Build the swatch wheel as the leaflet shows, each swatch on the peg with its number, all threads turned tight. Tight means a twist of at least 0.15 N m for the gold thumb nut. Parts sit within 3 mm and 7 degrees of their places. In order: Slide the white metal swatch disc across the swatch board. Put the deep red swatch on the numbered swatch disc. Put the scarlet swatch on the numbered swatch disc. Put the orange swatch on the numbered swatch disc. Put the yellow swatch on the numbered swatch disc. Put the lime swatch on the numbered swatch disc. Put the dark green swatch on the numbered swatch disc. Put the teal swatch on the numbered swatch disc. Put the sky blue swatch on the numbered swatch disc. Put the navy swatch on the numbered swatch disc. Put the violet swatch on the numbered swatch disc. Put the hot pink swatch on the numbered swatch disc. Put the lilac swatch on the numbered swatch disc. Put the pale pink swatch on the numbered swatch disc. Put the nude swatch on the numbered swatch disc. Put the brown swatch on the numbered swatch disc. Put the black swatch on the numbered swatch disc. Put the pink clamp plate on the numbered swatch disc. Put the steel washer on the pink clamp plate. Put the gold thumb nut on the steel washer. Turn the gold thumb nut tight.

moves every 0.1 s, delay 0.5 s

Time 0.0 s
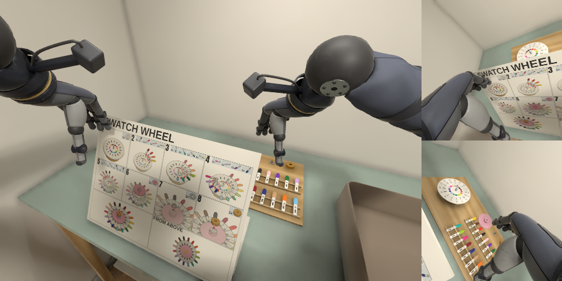C535 R533563337500600500490500600096t515488623i521606624m504606625r487607622l472604602e610543296 L440553327500600500510500400096t515512623i521394624m504394625r487393622l472396602e375535270 E494534

hold
Lm500502500
Li498500500m500519499r500511501l500502501
Li496500500m500544485r500542494l502524507
Li495500500m501556462r502564467l506554496
Lm502543456r503553448l507562468
Li498500500m502520467r502525452l504540454
Lm501505486l502514464
Lm501501493
Lm500500495r500500498l501500497
R500498500 L500498500r500500499l501500498
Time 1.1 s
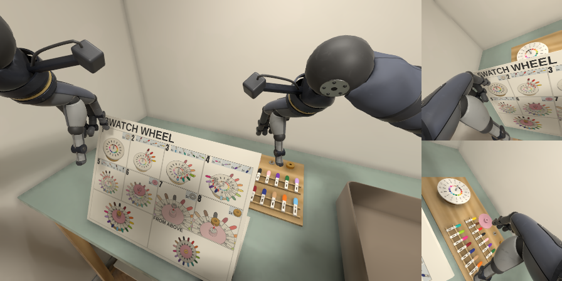C535 R533563337500600500490500600096t515488623i521606624m504606625r487607622l472604602e610543296 L440553327500600500510500400077t515512623i517395624m505446601r488448605l476435606e375535270 E494534

R500494500e500494500 L500494500l501500498e500494500
R500488500e500488500 L500488500e500488500
R500483499e500483500 L500483499l500500498e500483500
R500479499e500480500 L500479499e500480500
R500475500e499477500 L500475500e501477501
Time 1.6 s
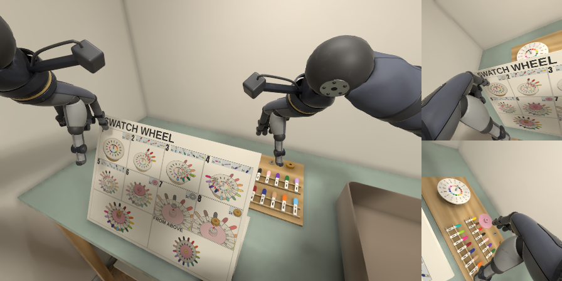C535 R533563337500600500490500600096t515488623i521606624m504606625r487607622l472604602e610543296 L440553327500600500510500400072t515512623i516395624m506457575r490460567l479462563e375535270 E494534

R500475500e499477500 L500475500l500499499e501477501
R500477500e500478500 L500477500e500478500
R500479500e500479500 L500479500e500479500
R500480500e500480500 L500480500e500479500
R500480500e500480500 L500480500e500479500
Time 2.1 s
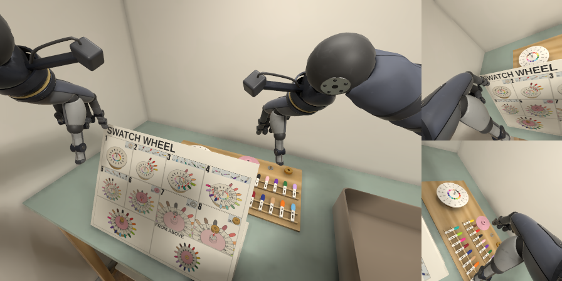C535 R533563337500600500490500600096t515488623i521606624m504606625r487607622l472604602e610543296 L440552327500600500510500400072t515512623i516395624m506457574r490460566l479462561e375535270 E494534

R500479500e500479500 L500479500e500479500
R500479499e500479500 L500479500e500479500
R500480499e500479500 L500479499e500480500
R500480500e500480500 L500480499e500480500
R500479500e500480500 L500480500e500480500
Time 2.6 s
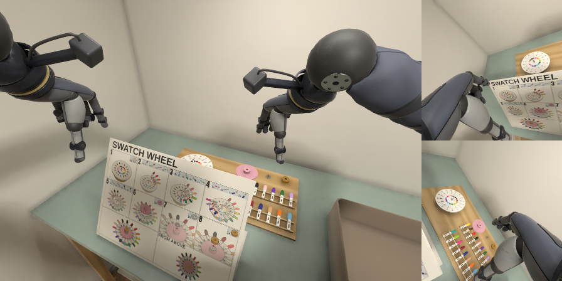C535 R533562338500600500490500600096t515488623i521606624m504606625r487607622l472604602e610544297 L440551327500600500510500400072t515512623i516395624m506457574r490460566l478461560e375536270 E494534

R500479500e500480500 L500479500e500480500
R500480500e500480500 L500480500e500480500
R500480500e500480500 L500480500e500480500
R500481500e501481500 L500481500e500480500
R500484500e501481499 L500484500e499481499
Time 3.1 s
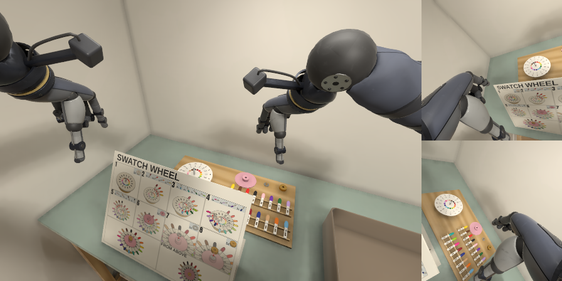C535 R533562337500600500490500600096t515488623i521606624m504606625r487607622l472604602e610544297 L440551327500600500510500400072t515512623i516395624m506457574r490460566l478461560e375536270 E494534

R500489500e502485499 L500489500e498485499
R500494500 L500494500
hold
R500500500 L500500500
hold
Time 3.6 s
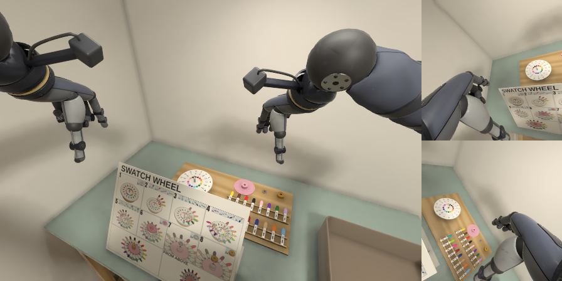C535 R533562337500600500490500600096t515488623i521606624m504606625r487607622l472604602e610544297 L440551327500600500510500400072t515512623i516395624m506457574r490460566l478461560e375536270 E494534

hold
hold
B500500497
B500500491
B500500485
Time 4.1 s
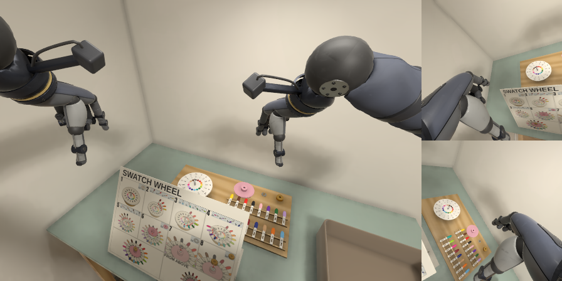C535 R533564337500600500490500600096t515488623i521606624m504606625r487607622l472604602e610543296 L440553327500600500510500400072t515512623i516395624m506457574r490460566l478461560e375535270 E494534

B500500480
R502500500 B500500475
L501500500 B500500470
B500500465
B500500460
B501500456
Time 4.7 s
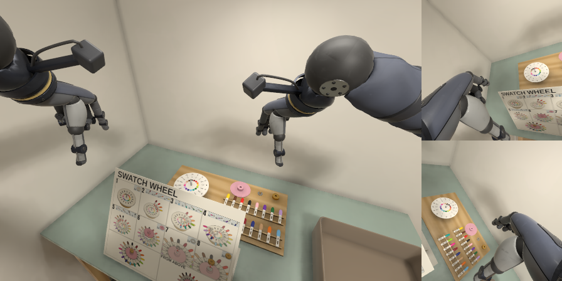C535 R533563337500600500490500600096t515488623i521606624m504606625r487607622l472604602e610543296 L440553327500600500510500400072t515512623i516395624m506457574r490460566l478461560e375535270 E494534

R501500499 L501499500 B501500452
B500500447
B500500443
R501499499 B500500439
B500500435
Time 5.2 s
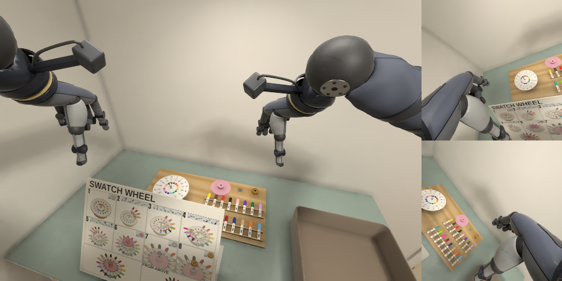C535 R533564337500600500490500600096t515488623i521606624m504606625r487607622l472604602e610543296 L440553327500600500510500400072t515512623i516395624m506457574r490460566l478461560e375535270 E494534

L501500500 B500500432
B501500430
B501500427
B500500424
B500500421
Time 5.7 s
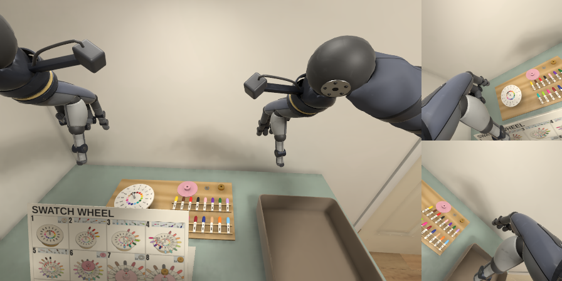C535 R534564337500600500490500600096t515488623i521606624m504606625r487607622l472604602e608543299 L440553328500600500510500400072t515512623i516395624m506457574r490460566l478461560e374535267 E494534

B501500420
B501500418
B500500417
B500500416
B500500416
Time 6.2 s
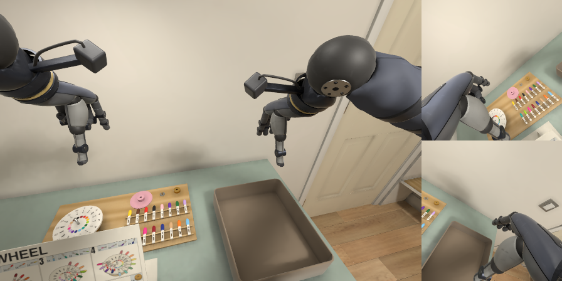C535 R534564337500600500490500600096t515488623i521606624m504606625r487607622l472604602e608543299 L441553328500600500510500400072t515512623i516395624m506457574r490460566l478461560e374535266 E494534

B500500416
B501500416
B501500416
R500500500 B500500417
B500500418
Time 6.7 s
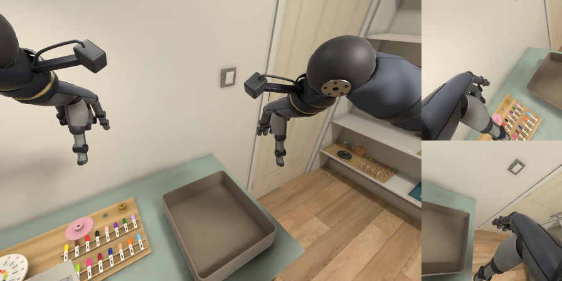C535 R534564337500600500490500600096t515488623i521606624m504606625r487607622l472604602e608543300 L441553328500600500510500400072t515512623i516395624m506457574r490460566l478461560e374535266 E494534

B501500420
B501500422
B500500424
B500500427
B500500430
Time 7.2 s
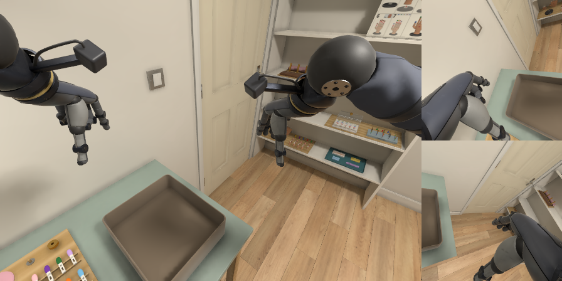C535 R534564337500600500490500600096t515488623i521606624m504606625r487607622l472604602e608543299 L441553328500600500510500400072t515512623i516395624m506457574r490460566l478461560e374535266 E494534

B500500433
B501500436
B501500439
B500500443
B500500448
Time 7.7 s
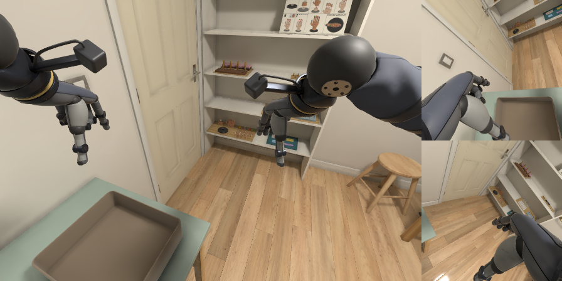C535 R534564337500600500490500600096t515488623i521606624m504606625r487607622l472604602e610543296 L441553328500600500510500400072t515512623i516395624m506457574r490460566l478461560e375535270 E494534

B500500453
L499500499 B500500457
R499500500 B500500461
L499500500 B501500466
R499500500 B501500471
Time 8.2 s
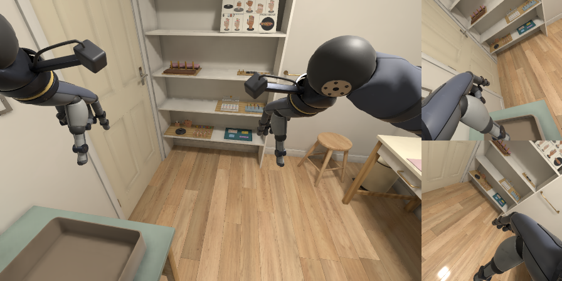C535 R534564337500600500490500600096t515488623i521606624m504606625r487607622l472604602e609543298 L441553328500600500510500400072t515512623i516395624m506457574r490460566l478461560e374535268 E494534

B500500476
B500500482
R499499499 L499499498 B500500487
B500500492
L499500500 B499500497
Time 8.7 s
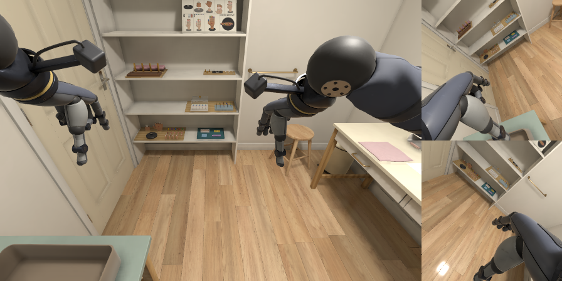C535 R533564337500600500490500600096t515488623i521606624m504606625r487607622l472604602e609543297 L440553328500600500510500400072t515512623i516395624m506457574r490460566l478461560e374535269 E494534

B492500500
B480500501
B467500501
B455500501
B447500500
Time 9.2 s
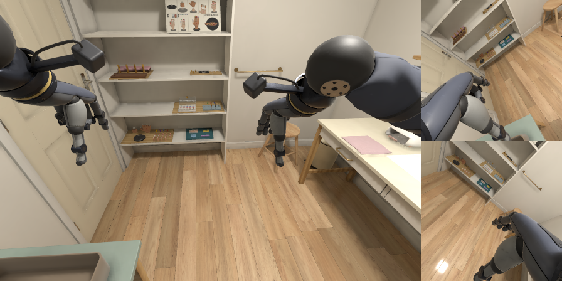C535 R533563337500600500490500600096t515488623i521606624m504606625r487607622l472604602e610543297 L440553327500600500510500400072t515512623i516395624m506457574r490460566l478461560e375535270 E494534

B442500500
B439500501
B440500501
B445500500
B452500500
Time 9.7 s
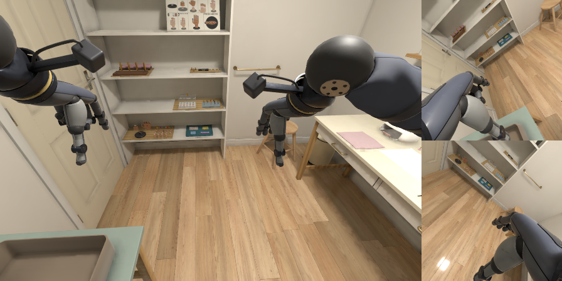C535 R533564337500600499490501600096t515488623i521606624m504606625r487607622l472604602e610543295 L440553327500600499510499400072t515512623i516395624m506457574r490460566l478461560e375535269 E494534

B461500500
B473500500
B486500500
R499502505 B496500503
B501500511
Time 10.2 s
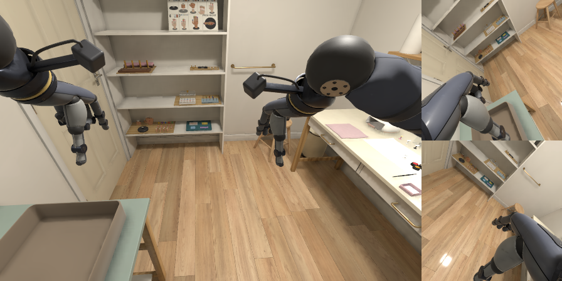C535 R533563337500600500490500600096t515488623i521606624m504606625r487607622l472604602e610543300 L440552328500600500510500400072t515512623i516395624m506457574r490460566l478461560e375536274 E494534

B501500522
L498500499 B500500533
R498498497 B500500543
B500500552
B500500559
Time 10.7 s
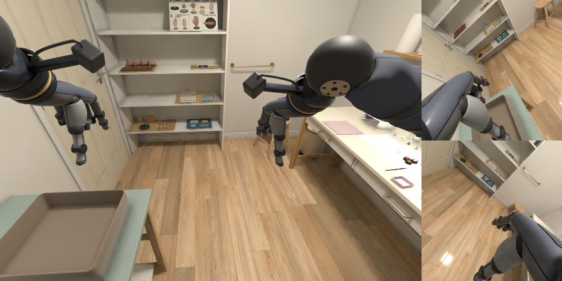C535 R533563337500600500490500600096t515488623i521606624m504606625r487607622l472604602e610543296 L440553327500600500510500400072t515512623i516395624m506457574r490460566l478461560e375535271 E494534

R499501501 L499501501 B500500565
B500500571
B500500575
R499499499 L499499498 B500500576
B500500577
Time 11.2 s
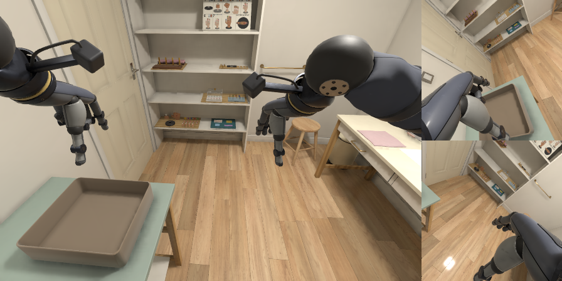C535 R533563338500600500490500600096t515488623i521606624m504606625r487607622l472604602e612543294 L440553327500600500510500400072t515512623i516395624m506457574r490460566l478461560e376536273 E494534

B500500576
B500500574
B500500570
B500500564
B500500557
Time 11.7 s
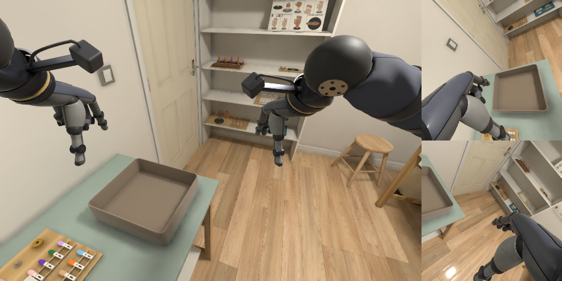C535 R533563338500600500490500600096t515488623i521606624m504606625r487607622l472604602e612543293 L440553327500600500510500400072t515512623i516395624m506457574r490460566l478461560e377536274 E494534

B500500549
R502500500 L502500500 B500500540
B500500529
B500500519
R502500499 B500500509
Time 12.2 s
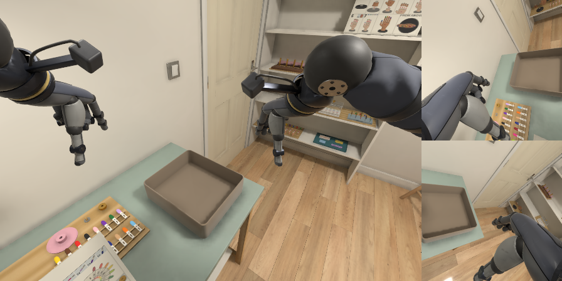C535 R533563338500600500490500600096t515488623i521606624m504606625r487607622l472604602e610543297 L440553327500600500510500400072t515512623i516395624m506457574r490460566l478461560e375536270 E494534

L502500501
hold
hold
hold
hold
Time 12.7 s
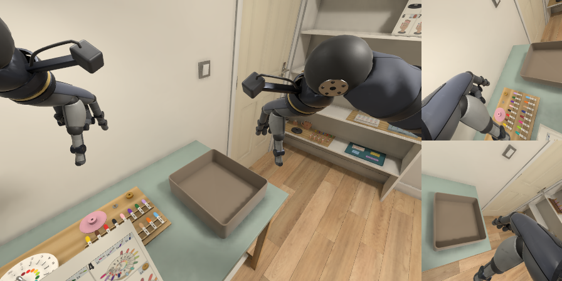C535 R533563338500600500490500600096t515488623i521606624m504606625r487607622l472604602e610543296 L440553327500600500510500400072t515512623i516395624m506457574r490460566l478461560e375536270 E494534

E505502
E525509
E556519
E589531
E614539
E625544
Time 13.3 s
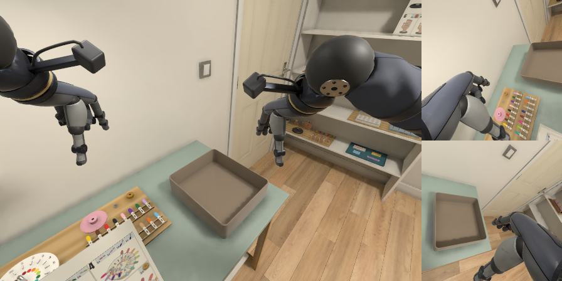C535 R533563337500600500490500600096t515488623i521606624m504606625r487607622l472604602e610543296 L440553327500600500510500400072t515512623i516395624m506457574r490460566l478461560e375536270 E494534

E621542
E601535
E568524
hold
hold
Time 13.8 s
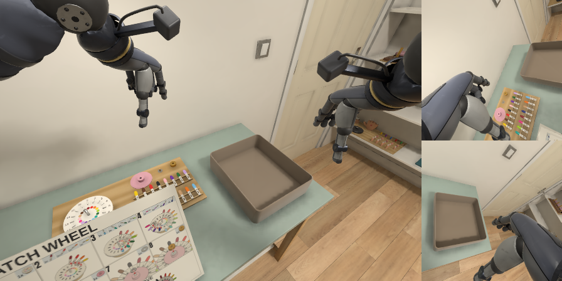C542 R567561321500600500523500597096t515488623i521606624m504606625r487607622l472604602e626541258 L476550342500600500477500403072t515512623i516395624m506457574r490460566l478461560e396533309 E513541

hold
hold
hold
hold
L499501500t500499500i500501500
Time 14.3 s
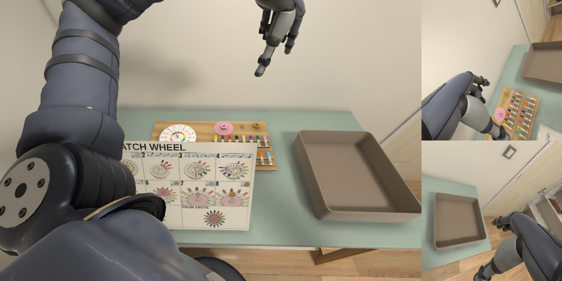C552 R603557279500600500567500574096t515488623i521606624m504606625r487607622l472604602e625537195 L533547341500600500433500426072t515512623i516395624m506457574r490460566l478461560e447529350 E542551

L494506503500502500500t500491501i500509501
L489512506500504500500t500489501i500511501
L484517509500506500500t500486500i499515497
L479521512500508500500t500488495i500514490
L475526514500510499500t500487488i501515483
L472529515500511499500t500488484i501511486
L471531516500511500500t501490487i501510492
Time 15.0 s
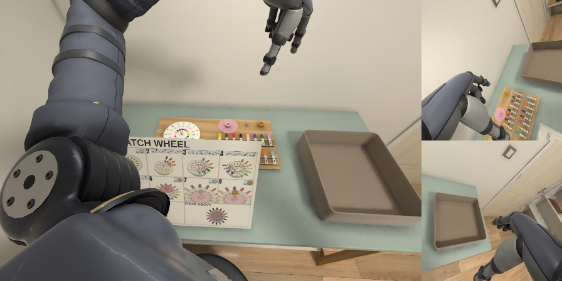C552 R604557277500600500568500573096t515488623i521606624m504606625r487607622l472604602e624537193 L533548341500600500431500427068t515510623i516397624m506457574r490460566l478461560e447530351 E543551

L470533516500511500500t501487492i501510498
L470534516500511499500i501512500
L470534516500512499500t501489499i501510500
L470535517501512500500t501492500i501505500
L471535517501511500500i501503500
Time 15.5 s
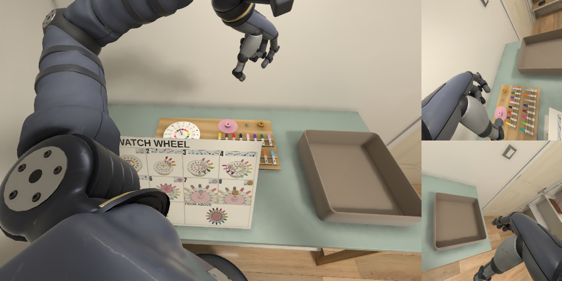C552 R604557277500600500568500573096t515488623i521606624m504606625r487607622l472604602e624537193 L522561348500600500420500440034t516488614i516422610m506457574r490460566l478461560e428542348 E543551

L471535516500511499500t500496500i500502500
L471535516500511499500t500501498i501507497m500500499r500500499l501500499
L472536516500511500500t500502500i500501500m500500501l501500500
L472536516500511500500t501498498i501504498m500499500l500500499
L473537515501510500500t501489496i501508496m500500498r500500497l500500498e493502492
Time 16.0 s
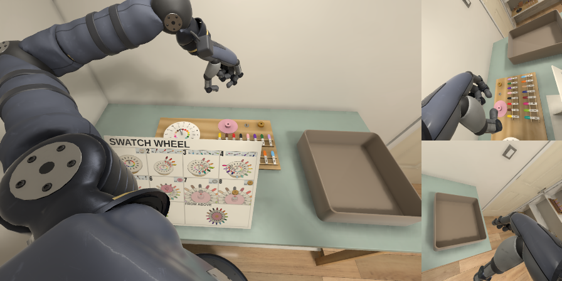C552 R604557277500600500568500573096t515488623i521606624m504606625r487607622l472604602e624537193 L505580357501600501409501459011t517473606i518436608m506457574r490460566l478461560e406550334 E543551

L474537515501510500500t500499500i499500500m500499500r500500501l500500501e496503496
L476536514500510500500t500501502i499495502m500500501r500500501l500500501e499502500
L478535512500509500500e502501503
L483533509500507500500e503501505
L487528507501505500500e504501506
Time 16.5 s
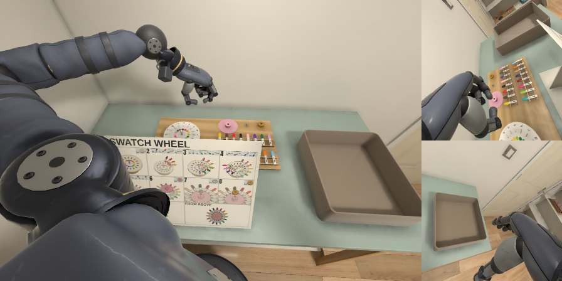C552 R604557277500600500568500573096t515488623i521606624m504606625r487607622l472604602e624537193 L490600366502600500402502479007t518471606i518440607m506457574r490460566l479461559e396550324 E543551

L492523504501503500500e503501505
L496518502500502500500e503502505
L498509501
hold
hold
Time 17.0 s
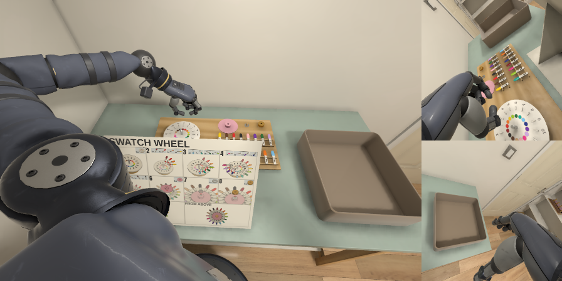C552 R604557277500600500568500573096t515488623i521606624m504606625r487607622l472604602e624537193 L477619373503600499400503495006t518468607i518438608m506456574r490460566l478461560e396551324 E543551

hold
L500500500
L500500500500501500500
L499502500500508500500
L499503500500517500500
L498504500500527500500
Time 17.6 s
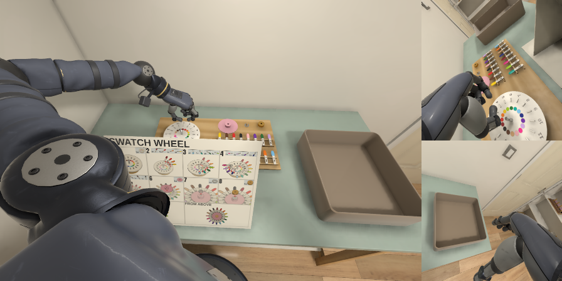C552 R604557277500600500568500573096t515488623i521606624m504606625r487607622l472604602e624537193 L475627374503600500400503499006t518468607i518437608m506456574r490460566l478461560e397551326 E543551

L497506501500534501500
L496508501500540501500
L496509501501545501500e531505527
L496509500501547501500e535503527
L495509501501547501500e534505522
L495511501501547501500e533507520
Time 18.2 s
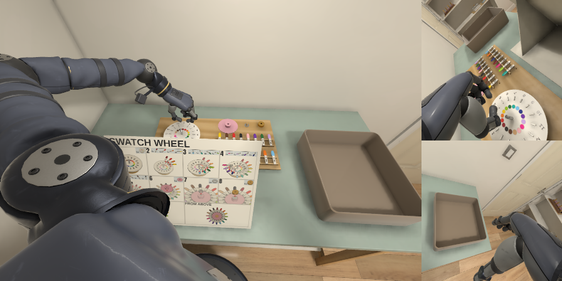C552 R604557277500600500568500573096t515488623i521606624m504606625r487607622l472604602e624537193 L474628375503600499403503524006t518468607i518437608m506456574r490460566l478461560e401552330 E543551

L495514500500544501500
L496518501500533501500
L498524500501521501500
L499525499501510501500
L499520500
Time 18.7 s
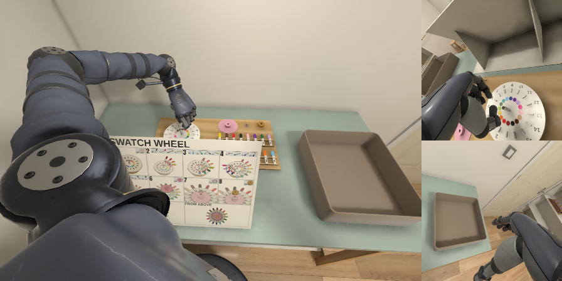C552 R604557277500600500568500573096t515488623i521606624m504606625r487607622l472604602e624537193 L471633375501600500453501588006t518468607i518437608m506456574r490460566l478461560e418556343 E543551

L500511500
L500503500500500500500
hold
hold
Lt499496500i500504500
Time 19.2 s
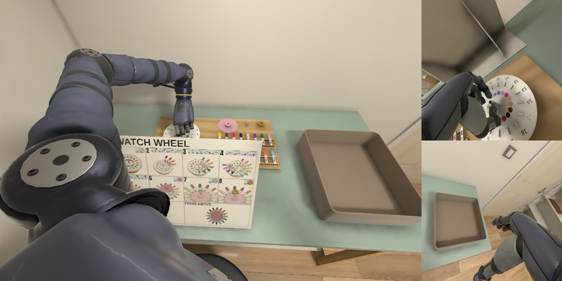C552 R604556277500600500568500573096t515488623i521606624m504606625r487607622l472604602e624537193 L470642375500600500505500600006t518468607i518437608m506456574r490460566l478461560e429560348 E543551

Lt499495500i500505500
Lt500495500
Li500505500
Lt501503500i501505500
Li500505500
Lt500501499i500501499
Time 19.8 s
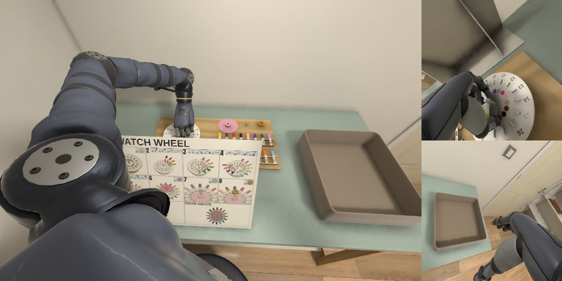C552 R604556277500600500568500573096t515488623i521606624m504606625r487607622l472604602e624537193 L469646375500600500505500600006t518468607i518438608m506456574r490460566l478461560e431561349 E543551

Lt500495497i501504497m500500498r500500498l501500498
Lt501490495i502508494m500500497r500500497
Ll501499497
Lt501492496i502509495m500500497r500500497
L501500503t500494497i501508496m500500497r500500497l501500497
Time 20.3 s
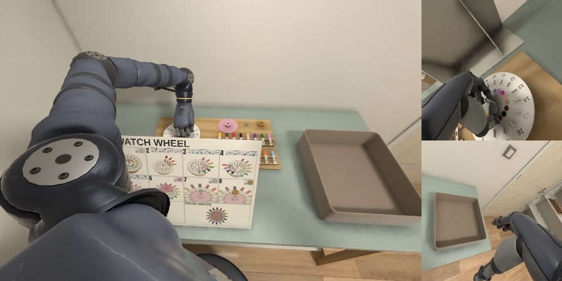C552 R604556277500600500568500573096t515488623i521606624m504606625r487607622l472604602e624537193 L470646375500600500505500600001t518466607i519444608m506456574r490460566l478461560e431561349 E543551

L502500507t500497499i500505498m500500497l500500498
L503500511t500496499i499506497m500500497r500500497l500500498
L505500514t501496498i501509495m500500497l500500498
L506501518i502512493m500500497r500499497l500499498
L506501519t500495498m500500497l500499498
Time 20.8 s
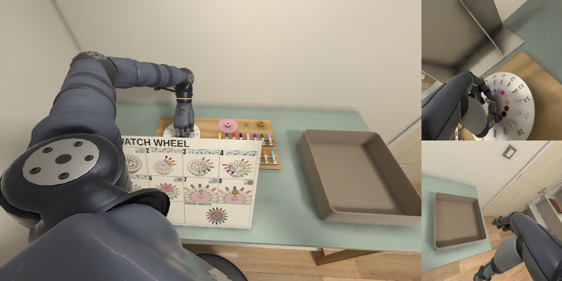C552 R604556277500600500568500573096t515488623i521606624m504606625r487607622l472604602e624537193 L470646375500600500505500600000t518464605i520445607m506456571r490460563l479460557e430561349 E543551

L505501517t500495497i501514492m500500497r500499498l500499498
L505501516t500494497m500499498r500499498l500499498
L505501513m500499498
L504501512r500499499
Lr500498499
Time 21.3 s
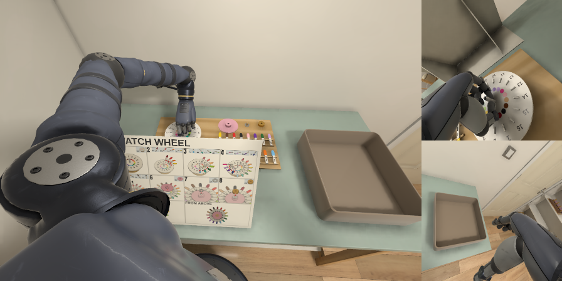C552 R604556277500600500568500573096t515488623i521606624m504606625r487607622l472604602e624537194 L471646380500600500505500600000t519460604i519441609m506456566r490460559l479460554e435562351 E543551

Lt502495497
L503501501i493513491
L502501498
Lt503494497
Li500512493
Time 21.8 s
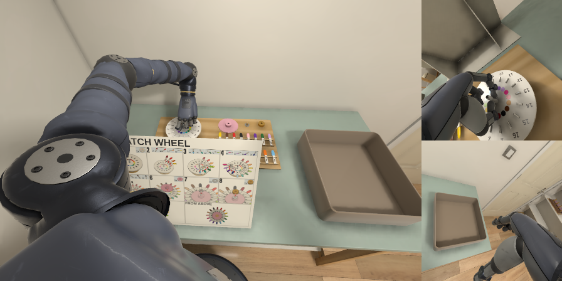C552 R604556277500600500568500573096t515488623i521606624m504606625r487607622l472604602e624537193 L472646385500600499505501600000t518459604i528443609m506455563r490458556l478459551e442564352 E543551

Lt501491496i501508497
L497500500t499493496i501508497
R498499501 Lt499493496
Lt499496497i501504498m500500502r500501502l500501501
Lt499502500i498497500m500501506r500501504l501501503
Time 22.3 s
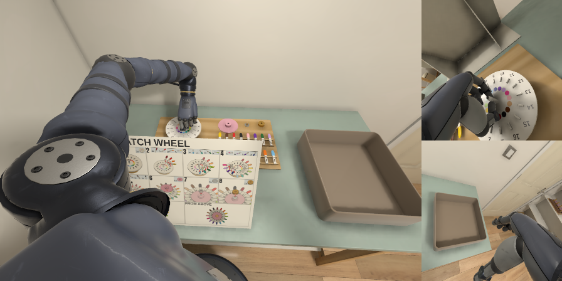C552 R604556277500600500568500573096t515488623i521606624m504606625r487607622l472604602e624537193 L473646385500600500505500600000t519460604i519446607m506455562r490457556l478458551e440564352 E543551

Lt499507502i497491501m500501510r500503508l501502507
Li498490501r500501505l501501505
Li498492501m500500506
R500500499 Li499497500r500500502l500500502
R501500498 L502499500m500500502
